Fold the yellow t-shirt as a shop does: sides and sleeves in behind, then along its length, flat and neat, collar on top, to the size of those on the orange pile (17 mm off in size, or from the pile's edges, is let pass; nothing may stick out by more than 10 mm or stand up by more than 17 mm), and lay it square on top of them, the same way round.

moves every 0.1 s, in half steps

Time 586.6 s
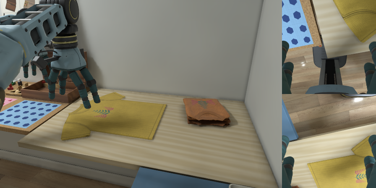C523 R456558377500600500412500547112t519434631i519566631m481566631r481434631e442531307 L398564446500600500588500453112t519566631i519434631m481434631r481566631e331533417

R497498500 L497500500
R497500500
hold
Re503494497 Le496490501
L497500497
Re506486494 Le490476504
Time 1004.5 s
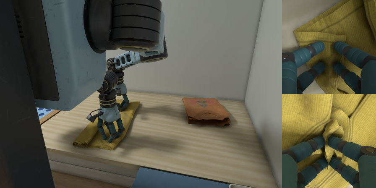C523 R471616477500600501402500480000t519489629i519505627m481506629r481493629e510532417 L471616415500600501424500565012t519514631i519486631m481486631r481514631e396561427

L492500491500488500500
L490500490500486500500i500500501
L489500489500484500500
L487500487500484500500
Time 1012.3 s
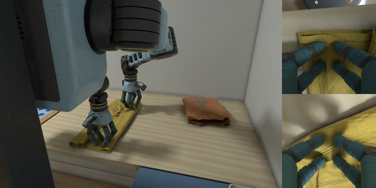C523 R487614480500600500438500422012t519486631i519514631m481514631r481486631e518529416 L464616408500600500406500535013t519515631i519486631m481486631r481515631e390568420

R506498514 Li500499500
R504498516
R506498514
R506500511
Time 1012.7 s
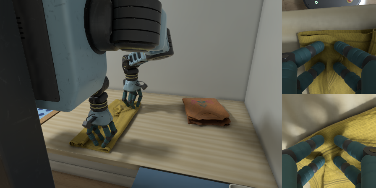C523 R488614483500600500438500422013t519486631i519515631m481515631r481486631e514530417 L464616408500600500406500535013t519515631i519485631m481486631r481515631e390568420

R503498509
R501484504
R500470500
R500464497500502500500
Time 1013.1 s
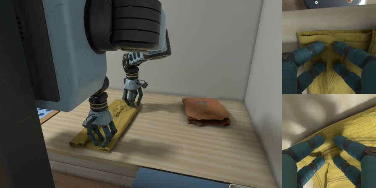C523 R489613485500600500438500422013t519486631i519515631m481515631r481486631e514529417 L464616408500600500406500535013t519515631i519485631m481486631r481515631e390568420

R499466496500506500500
R497474494500512500500
R493478493500518500500
R489480489500526500500
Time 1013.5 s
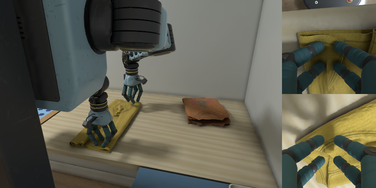C523 R488607484500600501433501426013t519486631i519515631m481515631r481486631e517527417 L464616408500600500406500535013t519515631i519485631m481486631r481515631e390568420

R482482481500530500500t500498500i500501500m500501500r500498500
R476484476500534500500
R473486473500534500500t500497500i500503500m500503500r500497500
R469490471499536501500
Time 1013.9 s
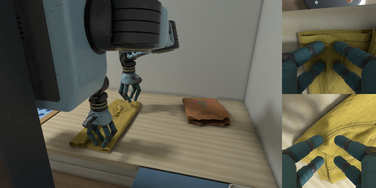C523 R485604481501600501420501440016t519484631i519516631m481516631r481484631e519524417 L464616408500600500406500535013t519515631i519485631m481486631r481515631e390568420

R469494474499538501500t500496500i500504500m500504500r500496500
R471498476499538501500
R475498477500538500500t500497500i500503500m500503500r500497500
R478500480501536501500
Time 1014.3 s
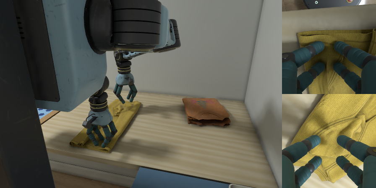C523 R480604477500600500409500459024t519480631i519520631m481519631r481480631e520524417 L464616408500600500406500535013t519515631i519485631m481486631r481515631e390568420

R479502481501534501500
R482504484500530500500i500501500
R483504486500526500500
R485504487500522500500
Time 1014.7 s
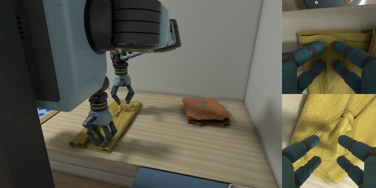C523 R477605475500600501403500477026t519479631i519521631m481521631r481479631e520524417 L464616408500600500406500535013t519515631i519485631m481486631r481515631e390568420

R486504489500520500500
R489504489500516500500
R492504491500514500500
hold
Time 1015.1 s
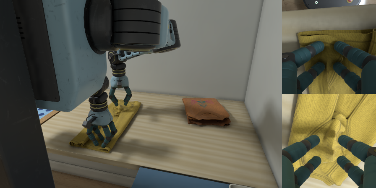C523 R474606473500600501401500488026t519479631i519521631m481521631r481479631e520524417 L464616408500600500406500535013t519515631i519485631m481486631r481515631e390568420

hold
hold
R501504499
R503508500
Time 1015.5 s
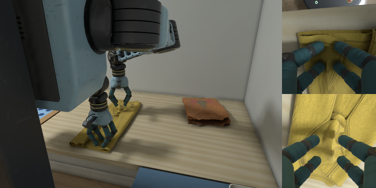C523 R474606473500600501401500490026t519479631i519521631m481521631r481479631e520524417 L464616408500600500406500535013t519515631i519485631m481486631r481515631e390568420

R504514501
R504518501
R504522501
R504524501
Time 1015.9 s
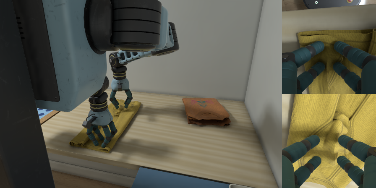C523 R475610474500600501401500490026t519479631i519521631m481521631r481479631e519526417 L464616408500600500406500535013t519515631i519485631m481486631r481515631e390568420

R503524500
R501524499500502500500
R500520497
R499514499t500498500i500502500m500503500r500498500
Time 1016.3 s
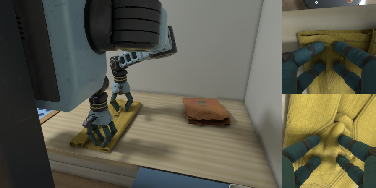C523 R476613474500600500400500490026t519479631i519521631m481521631r481479631e517529417 L464616408500600500406500535013t519515631i519485631m481486631r481515631e390568420

R496508499
R494504497t500496500i500504500m500504500r500496500
R494500497 Lr500500501
R494498497t500495500i500504500m500504500r500495500
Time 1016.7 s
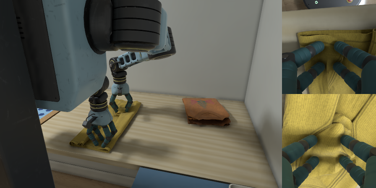C523 R475614474500600500400500490033t519475631i519525631m481524631r481476631e516529417 L464616408500600500406500535013t519515631i519485631m481486631r481514631e390568420

R493498499i500503500
R492498497t499494500i500505500m500505500r500495500
hold
R494500497t499494500i500505500m500505500r500496500 Lr500501500
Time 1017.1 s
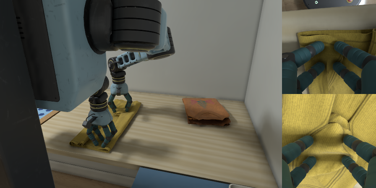C523 R474614474500600500400500490044t518469631i519529631m481529631r481471631e516529417 L464616408500600500406500535013t519515631i519485631m481485631r481514632e390568420

R494500497t500495499
R493500499t500494499i500504500m500505500r500495500
R493498499r500496500
R494498497t500497500 Li500500499r500501500
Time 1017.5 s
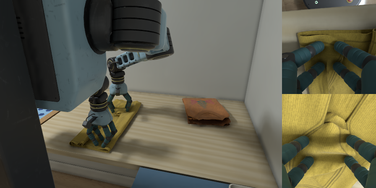C523 R473614474500600500400500491053t518464630i519533631m481533631r481467631e515530417 L464616408500600500406500535013t519515631i519485631m481485631r481514632e390568420

R494498497
R497498497 Lr500501499
R499488499t500502501
R500476497t500503500i500495499m500495499r500505499 Li500500501
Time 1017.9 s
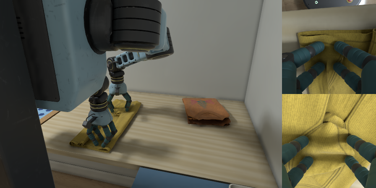C523 R472614474500600501400500491053t518464631i519533631m481534631r481466631e515529417 L464616408500600500406500535013t519515631i519486630m481485631r481515631e390568420

R500468497t500507499i500490498m500489498r500511498
R499466496500498500500t500502500i500501500m500501500r500499500 Lm500500501r500500501
R503466494500494500500
R506468492500490500500t500500501i500504501m500504501r500496501
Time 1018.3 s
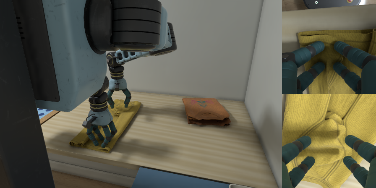C523 R472608473500600501401500488049t518467631i519532631m481532631r481468631e517526417 L464616408500600500406500535013t519515631i519486631m481485631r481515631e390568420

R514470483500484500500m500501500
R523470472500482500500t501500500
R536472457500478500500t500506499i500491499m500490499r500509499e558472485
R549472444500476500500t500504500i500496500m500496500r500504500e572468477
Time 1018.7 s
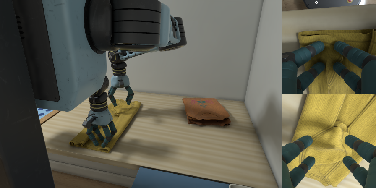C523 R477603468500600501403500477042t518470631i519528631m481528631r481471631e525522416 L464616408500600500406500535013t519515631i519486631m481485632r481514631e390568420

R559474434497472500500t500510498i500486497m500486497r500514497
R563478427497472500500t500503500i500499500m500499500r500502500 Lm500500499
R560482430497470500500t500505499i500492498m500492498r500508498
R557484433499470499500t500498501i500502501m500502501r500498501
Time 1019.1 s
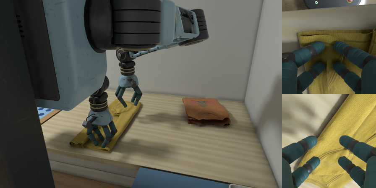C523 R487599457500600501408500461029t518476630i519522630m481521630r481479630e539517409 L464616408500600500406500535013t519515631i519486631m481486631r481514631e389567420

R550488437499470499500t500502500i500496500m500496500r500504500
R546488441499472499500t500502501i500501501m500501501r500499501 Li500499500
R542492445497472500500t500506499i500491498m500491498r500509498
R540492449500474500500t500503501i500499501m500500501r500501501
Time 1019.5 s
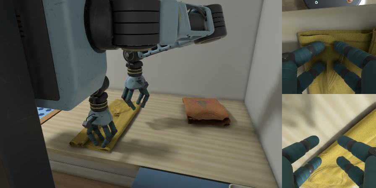C523 R495597447500600501416500446023t518479630i519518630m481518630r481482630e549515401 L464616408500600500406500535013t519515631i519486631m481486631r481514631e389567420

R534494455500478500500t500506498i500490497m500490497r500510497 Lr500500499
R530496459500480500500t500499500i500502501m500502501r500498501
R524498465499482499500t500499500i500503501m500503501r500497501
R522498468499484499500t500498501
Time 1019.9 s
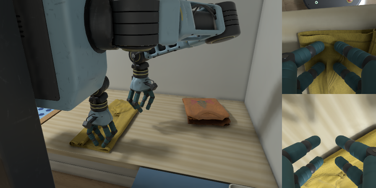C523 R500597441500600501422501437021t518480630i519517630m481517630r481483630e555514394 L464616408500600500406500535013t519515631i519486631m481486631r481514630e389567420

R519498470499486499500m500503501r500497501 Lr500500501
R516498476499490499500
R510498485500494500500
hold
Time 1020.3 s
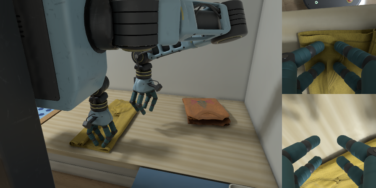C523 R503597436500600501427500432023t518480631i519519631m481520631r481480631e557513391 L464616408500600500406500535013t519515631i519486631m481486631r481514631e389567420

R500498497500498500500
hold
hold
L499486499i500499501
L500472497e504502499
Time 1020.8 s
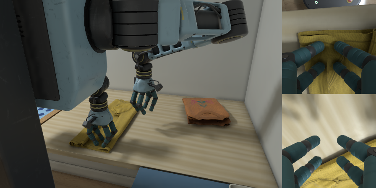C523 R503597436500600501427500431023t518480631i519519631m481520631r481480631e558513390 L464615408500600500406500535013t519515631i519485631m481486631r481514631e390567420

L500464497e506502497
L499466499500502500500i500501500e506502497
L497472500501506499500
R497500497 L496478499500512500500
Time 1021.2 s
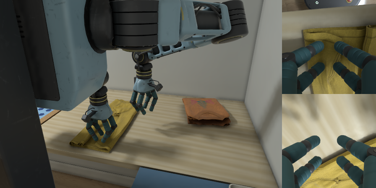C523 R503597436500600501427500431023t518480631i519519631m481520631r481480631e558513390 L465609408500600500407500536014t519515631i519485632m481486631r481514631e390567420

R494500491500498500500 L493482499500518500500
R493500484500496500500 L490484498500520500500t500501500i500499500m500498501r500502500
R492498480500494500500e500492500 L484484498500522500500
R490498476500494500500e503492497 L479484498500524500500t500502500i500497500m500497501r500503500
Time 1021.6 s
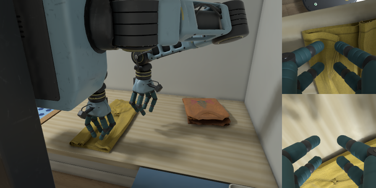C523 R503597435500600501428500430023t518480631i519519631m481520631r481480631e558513390 L464607408500600500410500544014t519515631i519485632m481485631r481515631e390566422

R489498474500492500500 L475486500500528500500t500502500m500498500
R488500473500492500500 L470488501501530501500t500503500i500497500m500497500r500503500
R485500470499490499500 L467488501501532501500
R482500467499490499500 L466490500501532501500t500502500i500497500m500497500r500502500
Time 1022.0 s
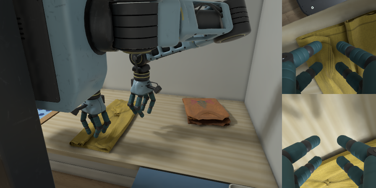C523 R501597431500600501432500427023t518480631i519519631m481520631r481480631e559512389 L460604408500600501419500559020t519518631i519482632m481482631r481518631e386565425

R479500464500488500500 L466492500500534500500
R478500463500486500500 L469494500499536501500t500501500
R475502460500486500500 L469496500499538501500
R474502459500484500500 L470496501500540500500
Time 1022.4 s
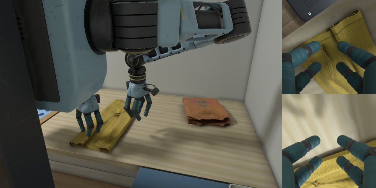C523 R497597424500600501438501422023t518480631i519519631m481520631r481480631e559513389 L453603408500600501435499576024t519520631i519480632m481480631r481520632e381562428

R472502457500484500500 L469498500500540500500
R469502457500482500500 L469496500500540500500e473466524
R465502456500482500500 L470496501500540500500e476458532
R464502457500482500500 L470496501500540500500e478458529
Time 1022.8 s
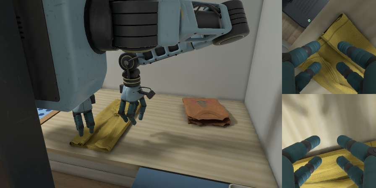C523 R492597417500600501446501416023t518480631i519519631m481520631r481480631e558513390 L448602409501600501455500589024t519520631i519480632m481480631r481520632e376557431

R459504459500484500500 L473498501500540503500
R457504459499484501500 L477498500500538503500
R454506461499484501500 L482498498500536500500
R452508463500484500500 L484500498500534500500
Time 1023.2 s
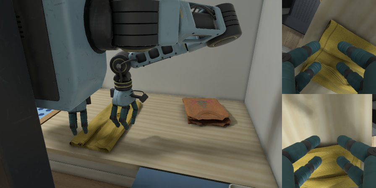C523 R485598410500600501455500411023t518480631i519519631m481520631r481480631e554515395 L444602409500600501477499597024t519520631i519480632m481480631r481520632e373553435

R452510468500486500500 L487500498500534500500
R452510471500486500500 L493502499500532500500
R456510476500486500500 L493502499500530500500
R461510480500486500500 L496506499500526500500
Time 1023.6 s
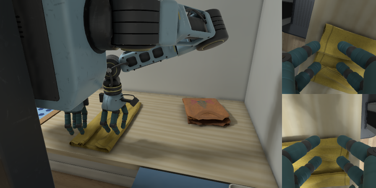C523 R478600406500600501462501408023t518480631i519519631m481520631r481480631e548519401 L443602409500600501495499600024t519520631i519480632m481480631r481520632e372551436

R466510483500488500500e467512527 L496506499500524500500
R470510487500490500500e470508524 L497508497500522500500
R475514488500492500500 L497508497500522500500
R477516491499492501500 L497510497500520500500
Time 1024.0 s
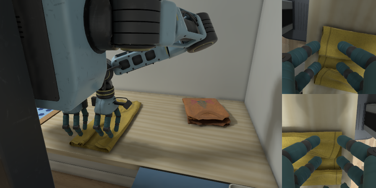C523 R472602403500600501469501405023t518480631i519519631m481520631r481480631e543521405 L442604409500600501511499599024t519520631i519480632m481480631r481520632e371550436

R479516493499494501500 L499510499500518500500
R482516496500494500500 L499508499501516501500
R484516496500494500500 L499508499501514501500
R486516497500494500500 L499506499500512500500
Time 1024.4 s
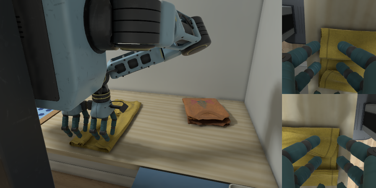C523 R469605403500600500472500404023t518480631i519519631m481520631r481480631e539523408 L442605409500600501520499598024t519520631i519480632m481480631r481520632e371550437

L499504499500508500500
R494504497
L500500497500502500500
hold
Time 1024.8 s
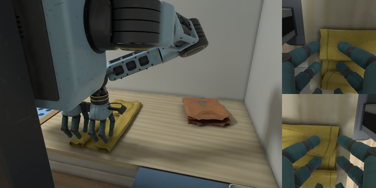C523 R467607402500600500474500403023t518480631i519519631m481520631r481480631e538525408 L442606409500600501525499597024t519520631i519480632m481480631r481520632e371549437

hold
R500502500 L500502500
R501506501 L500506503
R501510504 L501510504
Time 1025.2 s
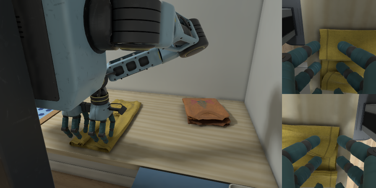C523 R467607403500600500474500403023t518480631i519519631m481520631r481480631e538525408 L442607409500600501525499597024t519520631i519480632m481480631r481520632e371549437

R501512504 L501512504
R501514504 L501516504
R501518504 L500518506
R503520503 L499520504
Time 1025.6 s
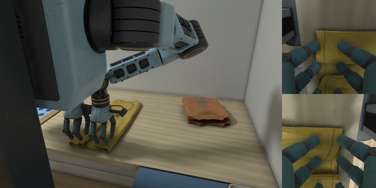C523 R467609404500600500474500403023t518480631i519519631m481520631r481480631e538526408 L442609410500600501525499597024t519520631i519480632m481480631r481520632e371550437

R501522501 L500522503
R500522500 L500522500
R500520500 L500522500
R500518500 L500518500
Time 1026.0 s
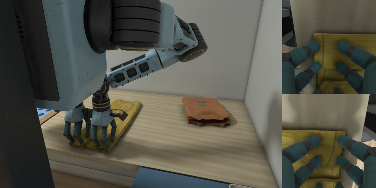C523 R468614404500600500474500403023t518480631i519519631m481520631r481480631e537528408 L442614411500600500525500597024t519520631i519480632m481480631r481520632e371551436

R500514500 L500516500
R500512497 L499514499
R500510497 L500510497
hold
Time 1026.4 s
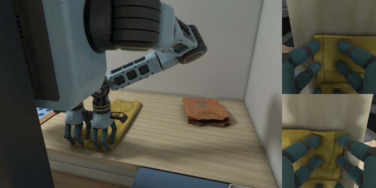C523 R468616404500600500474500403023t518480631i519519631m481520631r481480631e537529407 L442616411500600501525499597024t519520631i519480632m481480631r481520631e371551435

Li500500499r500501500
L499504499
hold
Lr500501500
Ri500501500
Rt500504500i500496500m500496500r500504500 Lt500495500i500504500m500505500r500495500
R500502500 L500504500
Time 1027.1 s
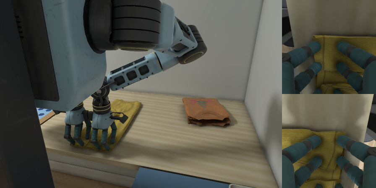C523 R468616404500600500474500403020t518482631i519518631m481518631r481482631e537529407 L442616411500600501525499597020t519518631i519481631m481482631r481518631e371551435

R500502503t500504500m500496500r500505500 L500504503t500495500
R501502504t500504500i500496500m500496500r500505500 L501504504t500494500i500504500m500505500r500495500
R503502506t500504500i500496500m500496500 L501504507t500494500i500504500r500495500
R503502506t500504500i500496500m500496500r500505500 L501504507t500494500m500505500r500495500
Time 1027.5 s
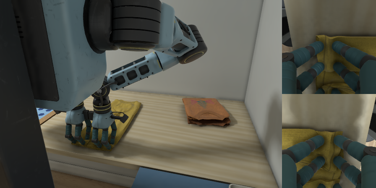C523 R468616405500600500474500403012t518486631i519514631m481514631r481486631e537529407 L443616412500600500525500597009t519511631i519485631m481485631r481514631e371551435

R503502506t500504500i500496500m500495500r500505500 L501504507t500494500i500504501m500505500r500495500
R501502504t500504500i500496500m500495500e496494504 L500504506t500494500i500504501m500506500r500495500
R501502504t500504500i500495500m500495500r500505500 L500504506t500494500i500504501m500501500r500494500
Rt500505500i500495500m500494500r500505500 L500504506t500493499i500506499r500494499
